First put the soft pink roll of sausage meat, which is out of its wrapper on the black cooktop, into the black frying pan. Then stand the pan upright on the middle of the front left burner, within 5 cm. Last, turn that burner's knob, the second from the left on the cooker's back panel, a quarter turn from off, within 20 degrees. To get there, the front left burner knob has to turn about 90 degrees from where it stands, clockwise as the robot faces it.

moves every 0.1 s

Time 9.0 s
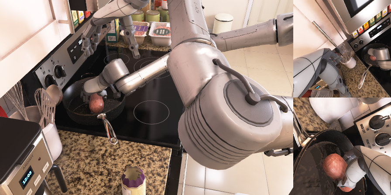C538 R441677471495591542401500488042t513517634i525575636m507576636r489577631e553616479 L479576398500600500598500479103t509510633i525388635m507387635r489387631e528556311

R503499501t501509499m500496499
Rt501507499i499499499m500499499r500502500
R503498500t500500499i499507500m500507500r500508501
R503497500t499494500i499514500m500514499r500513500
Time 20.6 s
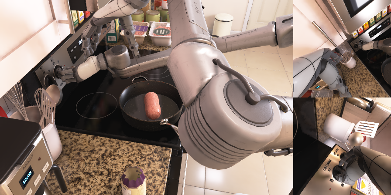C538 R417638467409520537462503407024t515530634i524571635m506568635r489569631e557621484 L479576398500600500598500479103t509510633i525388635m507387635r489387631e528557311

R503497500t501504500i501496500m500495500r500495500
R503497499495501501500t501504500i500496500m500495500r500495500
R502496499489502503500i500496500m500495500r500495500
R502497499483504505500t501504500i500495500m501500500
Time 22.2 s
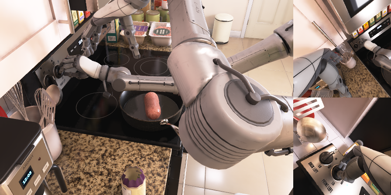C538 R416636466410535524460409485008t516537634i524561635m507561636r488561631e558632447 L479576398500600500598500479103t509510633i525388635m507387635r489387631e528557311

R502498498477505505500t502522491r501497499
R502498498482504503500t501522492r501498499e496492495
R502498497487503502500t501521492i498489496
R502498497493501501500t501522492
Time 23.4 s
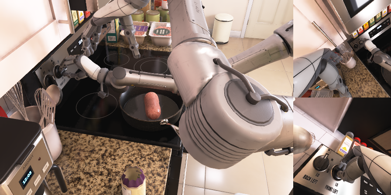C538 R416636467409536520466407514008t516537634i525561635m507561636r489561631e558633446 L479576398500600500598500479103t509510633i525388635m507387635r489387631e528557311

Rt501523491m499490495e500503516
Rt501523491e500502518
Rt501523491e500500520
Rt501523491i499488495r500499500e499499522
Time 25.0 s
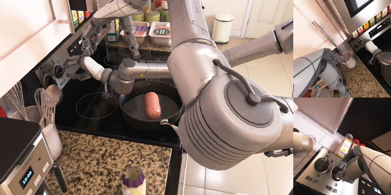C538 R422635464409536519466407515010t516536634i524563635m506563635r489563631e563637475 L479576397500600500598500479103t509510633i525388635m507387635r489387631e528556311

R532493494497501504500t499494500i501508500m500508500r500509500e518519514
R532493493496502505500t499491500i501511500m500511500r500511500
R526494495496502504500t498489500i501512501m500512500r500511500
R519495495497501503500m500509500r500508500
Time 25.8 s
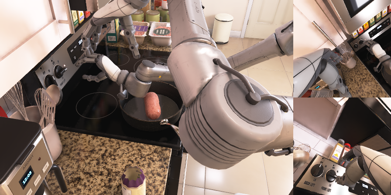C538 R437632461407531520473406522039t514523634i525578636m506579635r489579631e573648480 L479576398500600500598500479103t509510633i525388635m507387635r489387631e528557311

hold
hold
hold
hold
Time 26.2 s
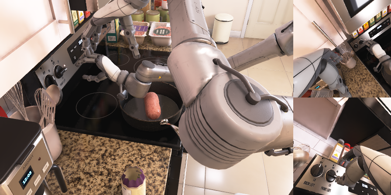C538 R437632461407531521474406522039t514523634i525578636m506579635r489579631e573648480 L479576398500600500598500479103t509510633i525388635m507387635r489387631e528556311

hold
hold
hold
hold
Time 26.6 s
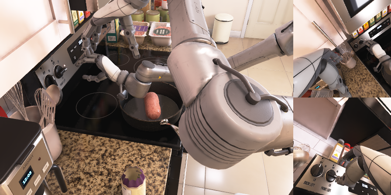C538 R437632461407531521474406522039t514523634i525578636m506579635r489579631e573648480 L479576398500600500598500479103t509510633i525388635m507387635r489387631e528556311

hold
hold
hold
hold
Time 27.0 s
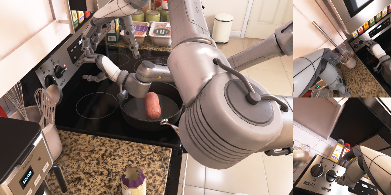C538 R437632461407531521474406522039t514523634i525578636m506579635r489579631e573648480 L479576398500600500598500479103t509510633i525388635m507387635r489387631e528556311

hold
hold
hold
hold
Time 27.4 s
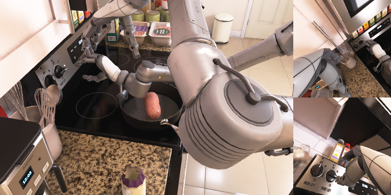C538 R437632461407531521474406522039t514523634i525578636m506579635r489579631e573648480 L479576398500600500598500479103t509510633i525388635m507387635r489387631e528556311

done
